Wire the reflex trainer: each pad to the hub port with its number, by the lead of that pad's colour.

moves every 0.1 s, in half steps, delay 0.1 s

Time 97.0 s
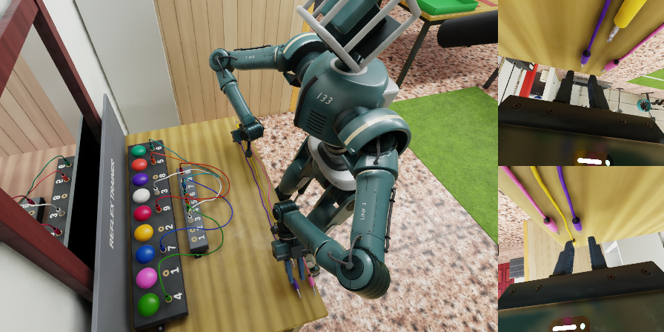C549 R490727481474571566407500463025e474650502 L540726322520571432596500528025e560650302

R501546498 L499546502
R502528501500502500500 L499530502
R502510501
hold
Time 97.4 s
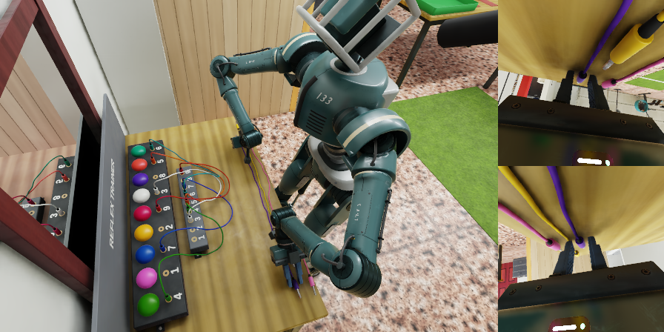C549 R490733481475570567406500465025e475654500 L540733322521571433595500530025e558653303

R500504500498500499475 L500498500500500500475
hold
hold
L500500500
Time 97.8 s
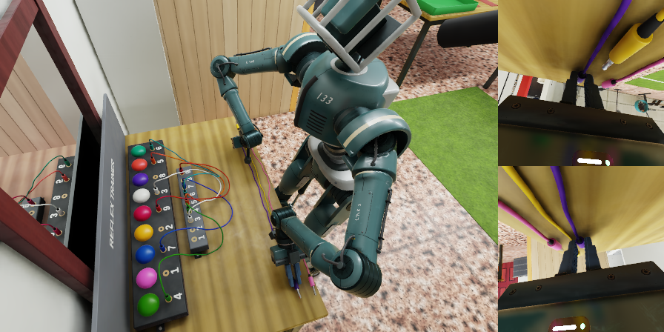C549 R491733481476570567406501465012e475654500 L540733322521571433595500530012e558653303

R496502499
hold
hold
R496496499 L500490500
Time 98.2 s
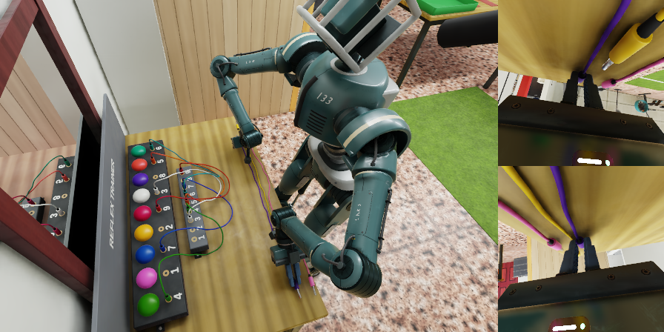C549 R491733481476570567406501465012e475654500 L540733322521571433595500530012e558653303

R496486499 L497474501502500501500
R496466499494502500500 L489450507503496505500
R494450498489504501500 L481432515506494508500
R487438496481506500500 L466420529512490514500
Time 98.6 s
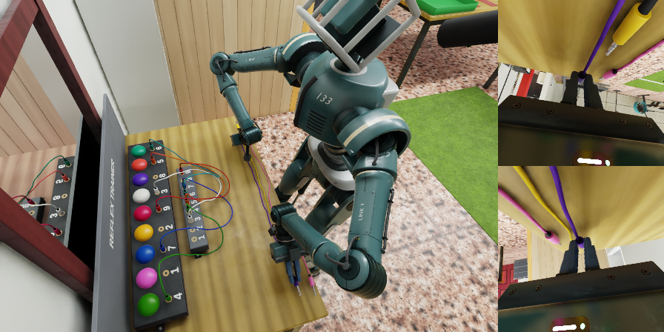C549 R490727481476573564406499466011e474649504 L538724323520573435595502532012e560649301

R481434492477508499500 L450418541517486520500
R474434488473510500500 L438424550518484522500e475462501
R467438486471510499500 L432434557520484523500e460460507
R462440482471512499500 L426442563520484523500e448454511
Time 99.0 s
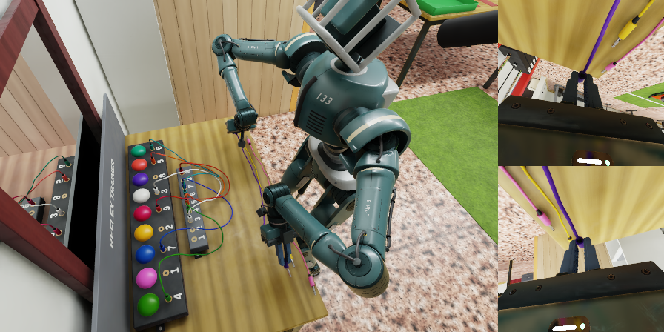C549 R484714478480584550404493473011e477637517 L526708333514584447590511542012e556641301

R458444481470512501500 L424450564520482523500e444456518
R453450477470510501500 L421458566520482523500
R449454474471510499500 L419462567520484523500
R446458473471510499500 L418466569520484523500
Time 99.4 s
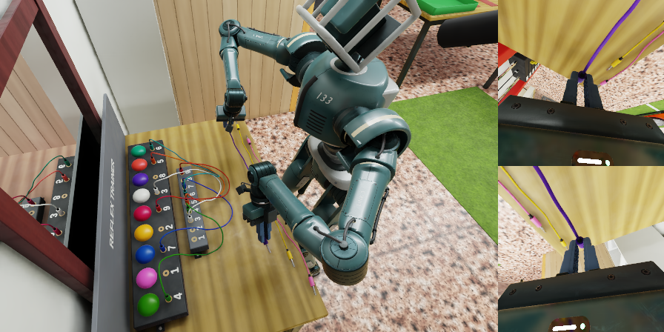C549 R475703474483593532402489483011e483630528 L510698347506592461581519555012e545635305

R444462472470510501500 L418470569520484523500
R444466472470510501500 L418474569520484523500
R442468470468510501500 L418476569520484525500
R440472469469510499500 L415478570520484525500
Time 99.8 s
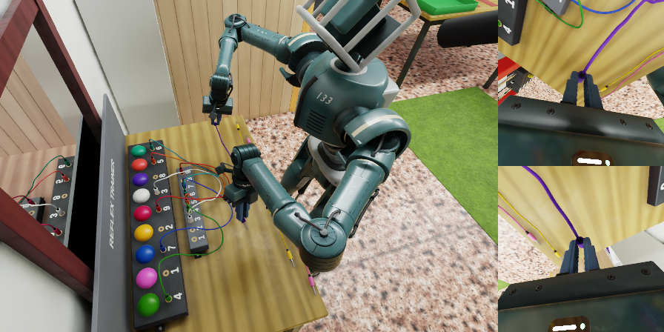C549 R463695468485598512401485493011e487628533 L493692361494596474570523567012e535634312

R439474468471510499500 L415480572520484523500
R439476468471510499500e505494506 L415484572522484524500e460500536
R439478468468510501500e502496501 L417486573521484525500
R437482468468512501500 L417488571520484525500
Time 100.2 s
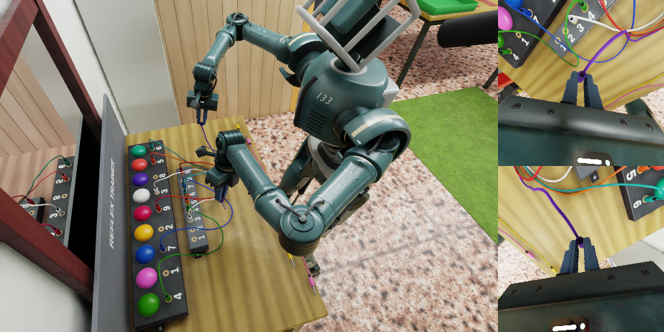C549 R450690461485599492401486504011e488627534 L475689376479597487558523578012e525635320

R437482468470512501500 L415492572520484525500
R435484465470510501500 L415494572520484523500
R437488466470510501500 L417498573520484523500
R435490465469510499500 L416502575520484525500
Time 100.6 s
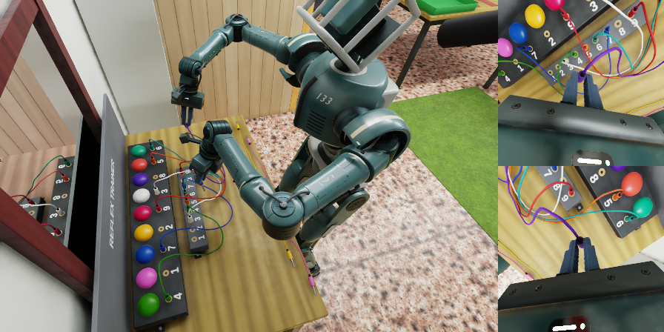C549 R438687455484595475402487513011e487628533 L460688390467594496546520586012e519637327

R435492467469510499500 L418506575520484525500
R435496467468510501500 L421514574520482525500
R435500465470512501500 L425528573520482525500
R437508466470512501500e486518479 L439552567520484525500
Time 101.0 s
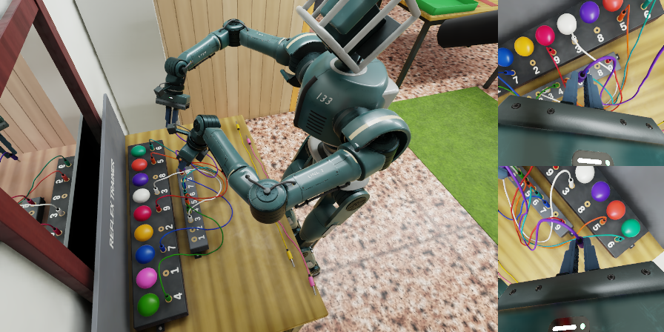C549 R423686448481586454403492525011e484633528 L441690407449586504530513595012e511644343

R440514469470510501500 L459574557520484525500
R455528476468510501500 L487584536520484525500
R472538483471510499500 L506578521520484525500
R488536492477508499500 L516562509515488519500
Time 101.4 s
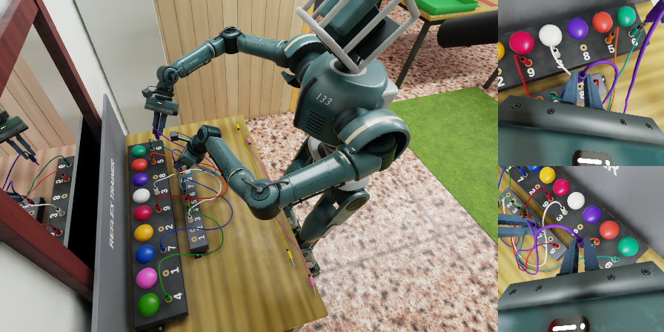C549 R413690443477576439405497532011e482637525 L436704416436577508519505598012e511654349

R496522499485506500500 L513540504509492511500
R499510502491504501500 L506518500505496506500
hold
hold
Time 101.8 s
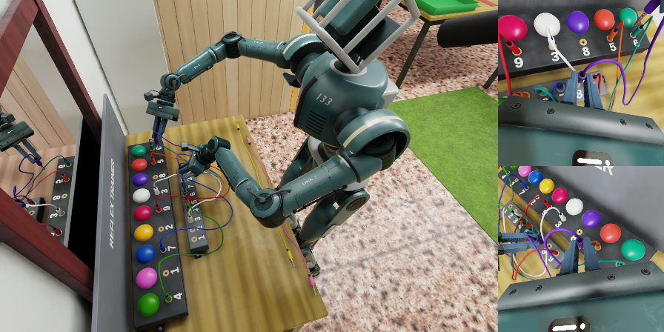C549 R412695443474570433407500536011e483643526 L438711417430571510513500599012e515663348

L500500500
hold
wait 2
L500504500
L501508498
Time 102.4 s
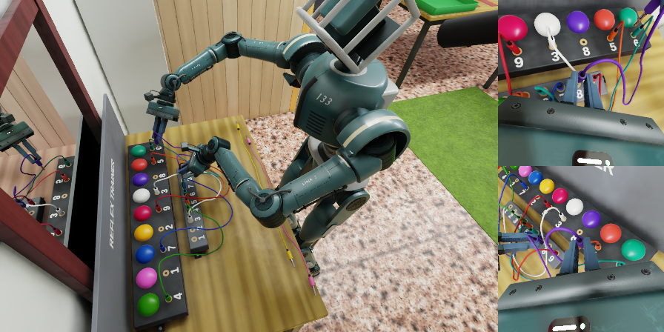C549 R412694442474570433407500536011e483643526 L438711417430571510513500599012e515663348

L501514498
L501516498e502500501
L500518500
L499516502
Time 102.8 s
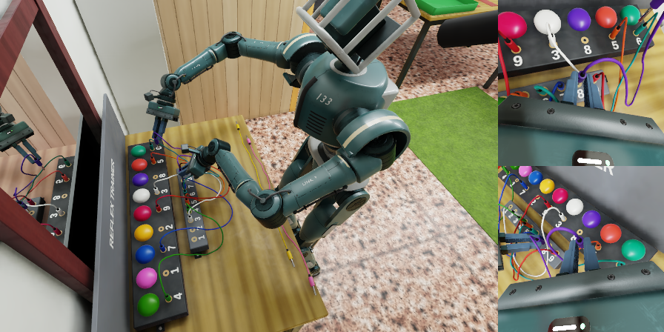C549 R412694442474570433407500536011e483642526 L438714416430571510513500599012e515663348

L501516503
L500510500
L500506500
hold
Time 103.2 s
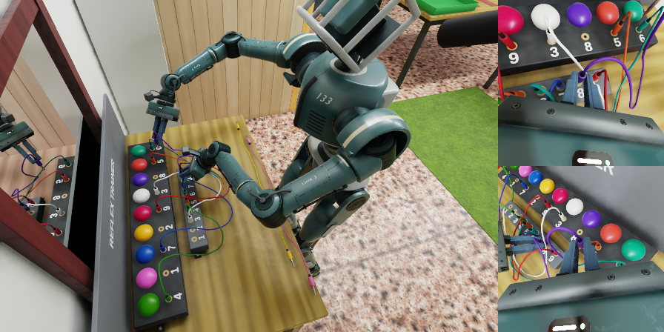C549 R412694442474570433407500536011e483642526 L438717416430571510514500599012e515665349

hold
hold
R498498487 L501504498
R494498471 L503508499
R490500445 L503516499
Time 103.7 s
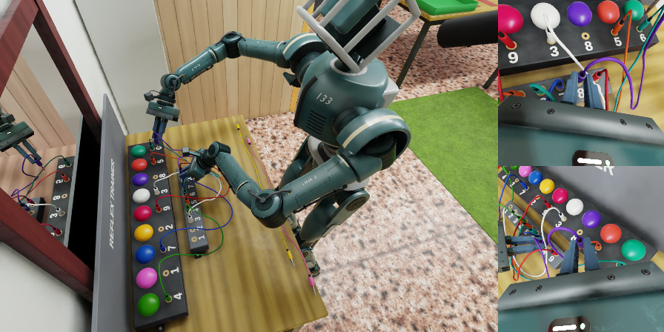C549 R412694441474570433407500536011e482642524 L438717416430571510514500599012e516665349

R487504427 L504522499
R487522421 L504526499
R486546429 L507530498
R491568453 L507532498
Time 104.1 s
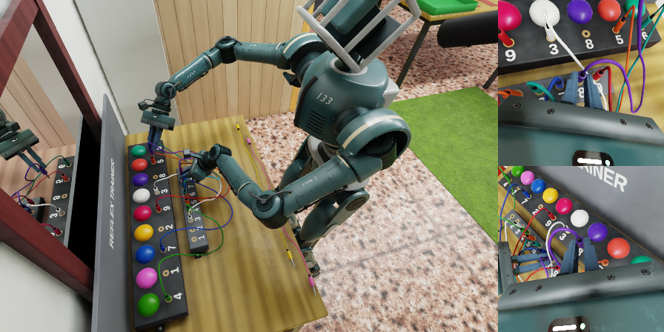C549 R410696428474570433407500536011e477644515 L438720417429570510514500599012e516667349

R494576477 L507538498
R497566495 L507540498
R498546499 L507540498
R497522501
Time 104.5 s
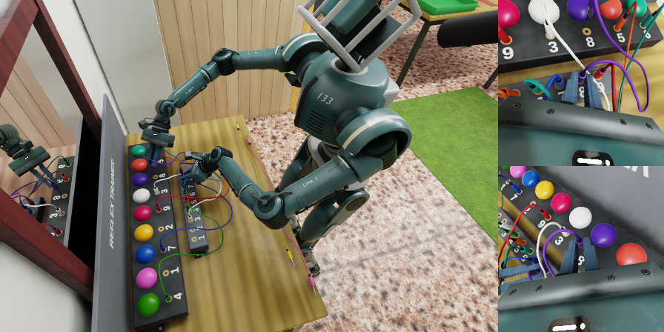C549 R409711422474570433407500536011e476652507 L438722417428568510514500599012e517668350

hold
hold
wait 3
R496502499
hold
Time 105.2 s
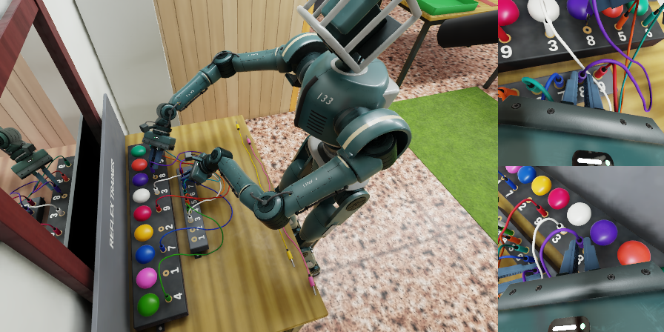C549 R409712422474570433407499536011e476653506 L438722417428568510514500599012e517668350

R496502499
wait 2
R497504503
R498506508
R498512508
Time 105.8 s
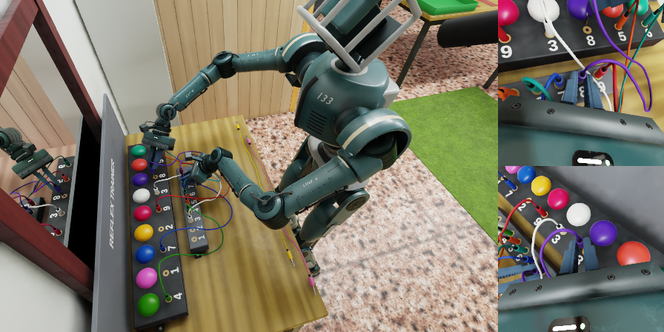C549 R409712422474570433407499536011e476653506 L438722417428568510514500599012e517668350

R498516506
R497520501
R498520499
R498518499
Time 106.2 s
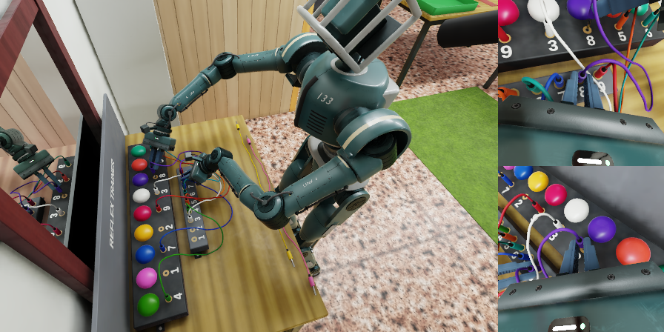C549 R409716423474570433407499536011e477655506 L438722417428568510514500599012e517668350

R497514501
hold
R498504499
hold
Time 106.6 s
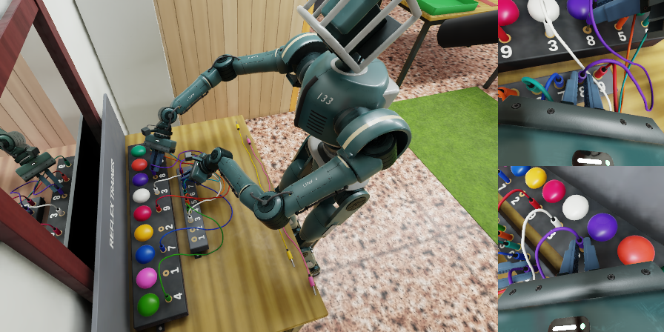C549 R409718423474570433407499536011e477656506 L438722417428568510514500599012e517668350

hold
R498508499 L507532498
R497516501 L507534498
R499524502 L505526497
R499534504501500498500 L503518499
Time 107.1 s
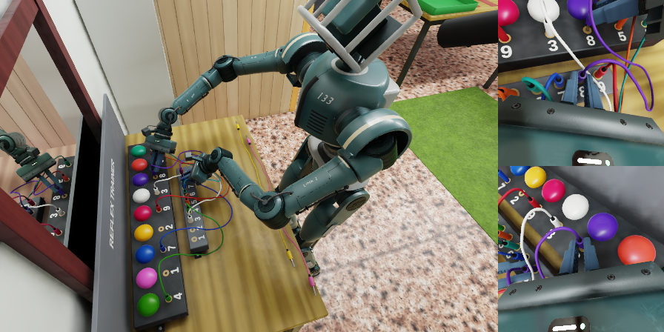C549 R409719423474569433407499536011e477657505 L438722417428568510514500599012e517669350

R501538504 L503514499
R500538506 L501510498
R500544506 L500508500
R500542506 L500506500
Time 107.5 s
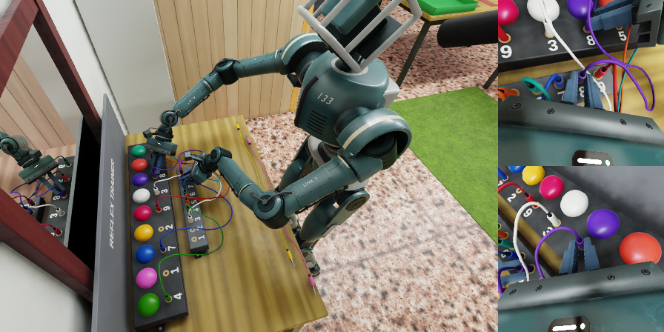C549 R409723423474568432406500535012e478660504 L438722417429570510514500599012e517668350

R500534506
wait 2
R500538506 L501504498
R501540504 L501502498
R499530504 L500500500
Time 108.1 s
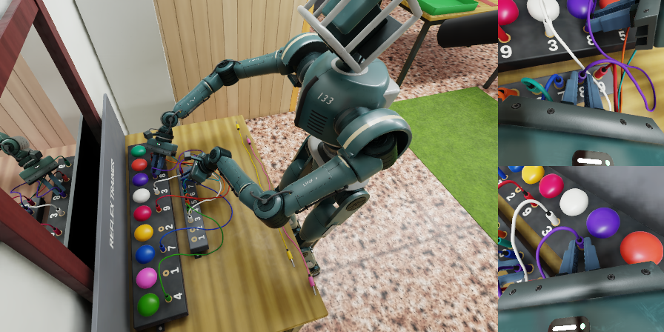C549 R409723423474568431406500535012e478661504 L438722417429570510514500599012e517668350

R499518502 L500498500
R497510501
R498502499
R498500499 L501496498
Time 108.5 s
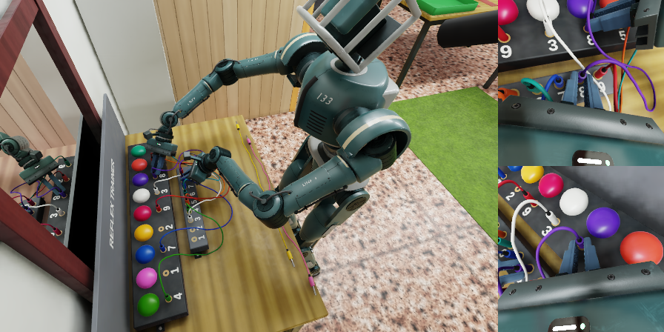C549 R409723423474569432406500535012e478659504 L438722417430570510514500599012e517668350

hold
hold
L500500500
hold
hold
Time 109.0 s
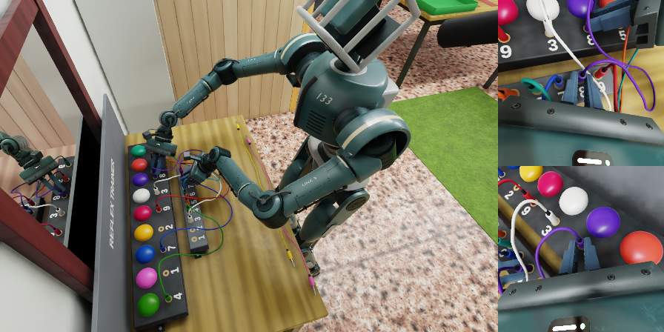C549 R409723423475570433406500535012e477659504 L438722417430571510514500599012e517668350

hold
R498500499500500500510 L500500500500500500510
R498500499500500500509 L500500500500500500509
hold
hold
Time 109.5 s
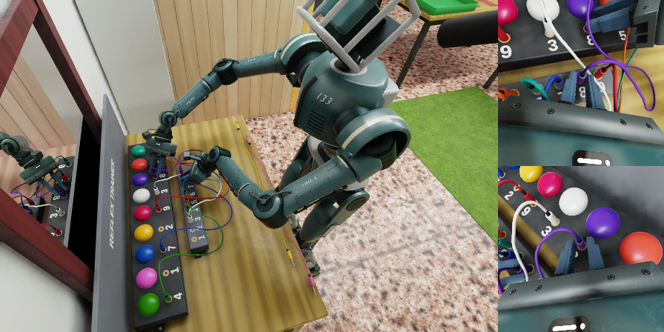C549 R408722423475570433406500535021e477659504 L438722417430570510514500599021e517668350

R501498503 L503498499
R504490508 L509488497
R507478517502500501500 L519474493499502497500
R514460529506498500500 L533456489495504494500
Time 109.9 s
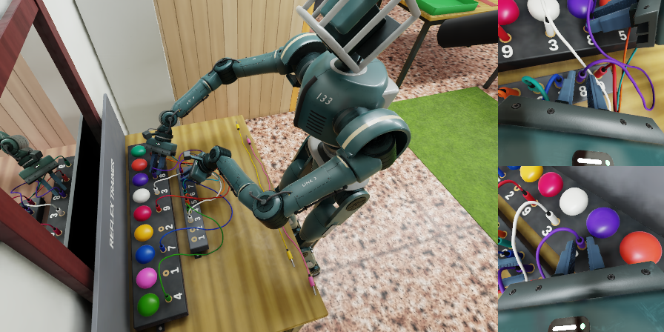C549 R409721424475570433407500536021e477657506 L439721416430571510514500599021e517667348

R523446541515496498500 L547444483491508489500
R536440553526492498500 L561438473485514481500
R546440560532490499500 L570440463479518475500
R553446567534490498500 L577446455477518472500
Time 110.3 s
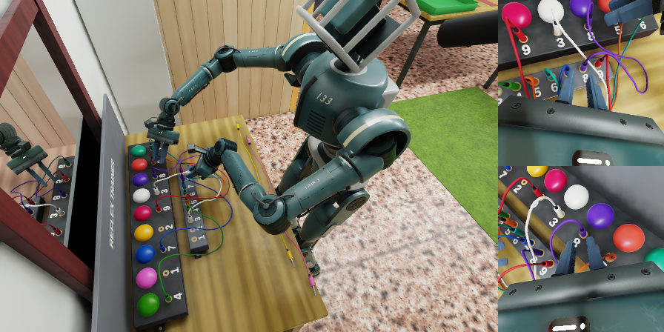C549 R415710433477578442405496532021e478644517 L450709412438578509521506598021e517657339

R557454568535490496504 L581454450477518472504
R560460569537490497500 L582460444477520472500e512444454
R565466568536488499500 L582468439475520471500
R569472569536488499500 L582476437475520471500
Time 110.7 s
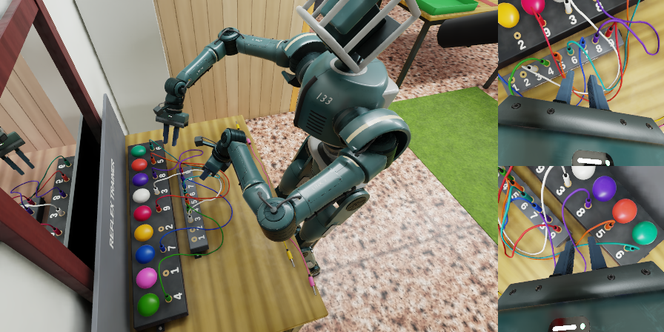C549 R425701445482589459404491525025e481636524 L464700403453588503534515593025e518649331

R570480572537488497500 L584480438475518471500
R570486572537490497500 L585486436475518471500
R572490571535490496500 L583490436477520472500
R572494571535490496500 L583496434478520470500
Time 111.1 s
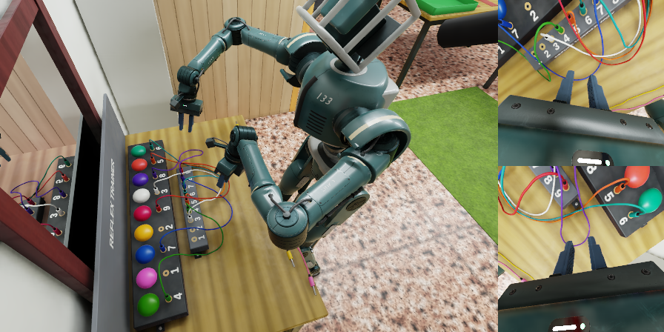C549 R441696461485598484402487513025e488630534 L484695388472596491552523582025e524640321

R572498571537488497500e525482527 L584498432476518470500
R572502571537488497500 L586504432475518471500e527478473
R572506571537490497500 L583508434475520471500e530486472
R574512571537490497500e523508522 L583512434475520471500e528488477
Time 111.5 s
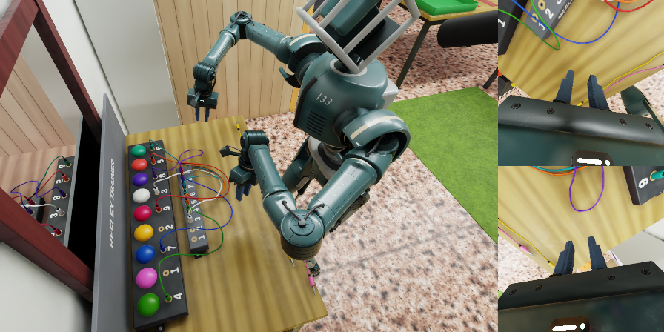C549 R456695476487599508401487503025e494627540 L501695374489597478567524570025e531636315

R573520569535490496500e521512519 L583520434475518471500e525480479
R571526568535490496500 L581524435477518472500e522476484
R566530564534490498500 L578528438477518472500e514474488
R565540562536490499500 L575538440477518472500e509490492
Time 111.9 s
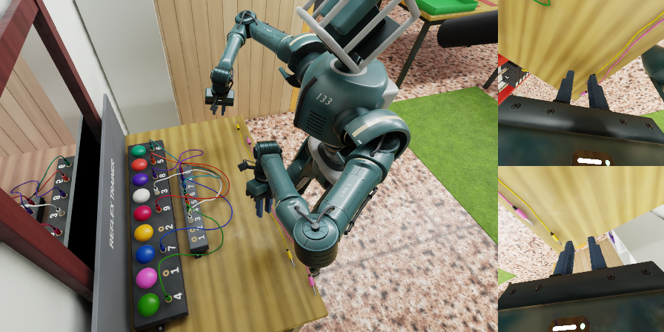C549 R470699488488595528401489494025e497629543 L516698362503593464579520558025e535633311

R559550558536490499500 L571548440475518471500
R555562553535490496500 L567560445475518471500
R548568542535490496500 L558568455477520472500
R535570530532490497500 L543572469479520475500
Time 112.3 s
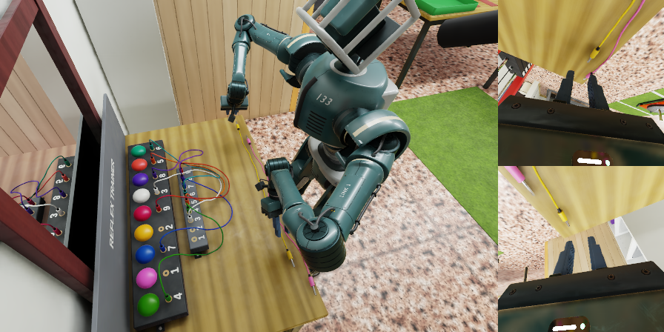C549 R484711502486584553402495483025e494636540 L533710349516582446590510543025e536638311

R520564517530492499500 L524566482480516477500
R508548509523494499500 L511548493484512483500
R504528501515496498500 L503528497491508489500
R502510501 L502512501
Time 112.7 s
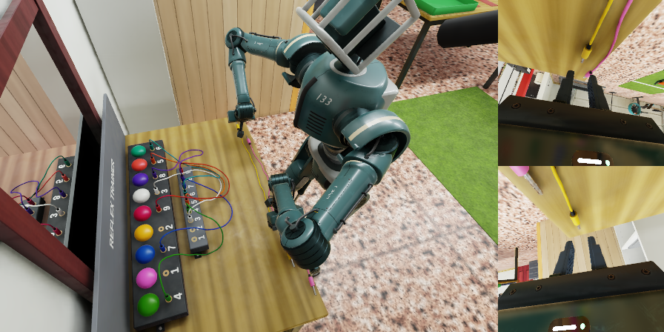C549 R488722505484572568403500477025e486644530 L537722345521572434595501532025e530646317

hold
R500500500 L499500502500500500500
hold
R501508498 L500506500
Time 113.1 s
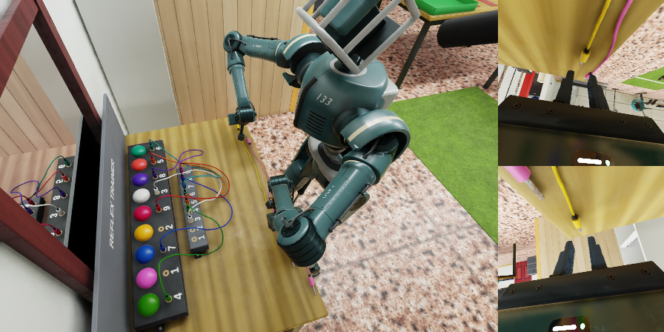C549 R488723505484571569403500476025e486644530 L537723345522571433595500531025e530647317

R503526499 L500524500
R503542499 L499542502
R500550500 L499550502500502500500
R500542500e492518479 L500542500
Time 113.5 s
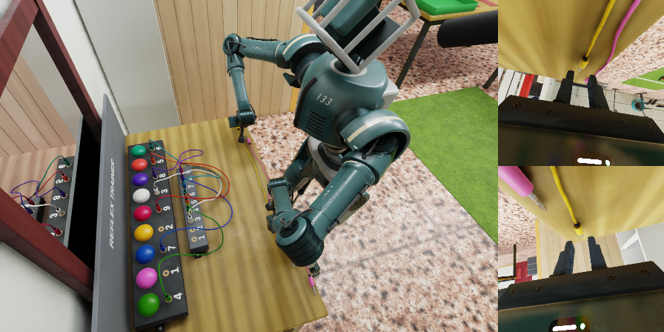C549 R488728505484571569403500476025e485647528 L537727346522571433595500531025e529649319

R500524500 L500522500
L500506500500500500500
hold
R500498500500500500475 L500500500500500500475
